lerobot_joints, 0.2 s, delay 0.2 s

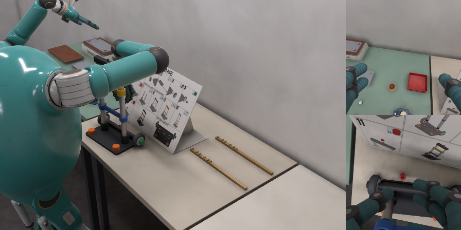R joints 94 32 -83 90 93 -79 162, 433 -2 900, -5 1 -100, 7 -100 -1, 28, tips 0 -23 146, 12 22 147, -12 22 147. L joints 49 55 -1 120 51 -97 122, 539 298 1143, 77 -9 -63, -11 -99 0, 105, tips 0 62 146, 12 -60 146, -12 -60 146. Torso joints 483. Base. Camera -711 -1228 1823, 66 54 -52, 63 -77 -1
{"right_j1.pos": 93.5, "right_j2.pos": 32.2, "right_j3.pos": -83.2, "right_j4.pos": 90.2, "right_j5.pos": 92.6, "right_j6.pos": -79.2, "right_j7.pos": 162.3, "right_grip.pos": 22, "right_thumb_x.pos": 0.0, "right_thumb_y.pos": -23.2, "right_thumb_z.pos": 145.6, "right_index_x.pos": 11.5, "right_index_y.pos": 22.4, "right_index_z.pos": 147.0, "right_middle_x.pos": -11.5, "right_middle_y.pos": 22.1, "right_middle_z.pos": 147.0, "left_j1.pos": 49.1, "left_j2.pos": 55.0, "left_j3.pos": -0.6, "left_j4.pos": 120.0, "left_j5.pos": 50.5, "left_j6.pos": -96.8, "left_j7.pos": 122.0, "left_grip.pos": 83, "left_thumb_x.pos": 0.0, "left_thumb_y.pos": 61.6, "left_thumb_z.pos": 145.8, "left_index_x.pos": 11.5, "left_index_y.pos": -60.3, "left_index_z.pos": 146.4, "left_middle_x.pos": -11.5, "left_middle_y.pos": -60.3, "left_middle_z.pos": 146.4, "t1.pos": 483.2, "forward.pos": 0.0, "left.pos": 0.0, "turn_left.pos": 0.0}

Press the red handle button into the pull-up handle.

{"right_j1.pos": 88.9, "right_j2.pos": 29.7, "right_j3.pos": -85.9, "right_j4.pos": 90.1, "right_j5.pos": 87.9, "right_j6.pos": -75.1, "right_j7.pos": 164.5, "right_grip.pos": 22, "right_thumb_x.pos": 0.0, "right_thumb_y.pos": -23.2, "right_thumb_z.pos": 145.5, "right_index_x.pos": 11.5, "right_index_y.pos": 22.5, "right_index_z.pos": 147.0, "right_middle_x.pos": -11.5, "right_middle_y.pos": 22.2, "right_middle_z.pos": 146.9, "left_j1.pos": 49.0, "left_j2.pos": 55.0, "left_j3.pos": -0.6, "left_j4.pos": 119.9, "left_j5.pos": 50.5, "left_j6.pos": -96.8, "left_j7.pos": 122.0, "left_grip.pos": 83, "left_thumb_x.pos": 0.0, "left_thumb_y.pos": 62.2, "left_thumb_z.pos": 145.3, "left_index_x.pos": 11.5, "left_index_y.pos": -59.7, "left_index_z.pos": 146.5, "left_middle_x.pos": -11.5, "left_middle_y.pos": -59.7, "left_middle_z.pos": 146.5, "t1.pos": 483.2, "forward.pos": 0.0, "left.pos": 0.0, "turn_left.pos": 0.0}
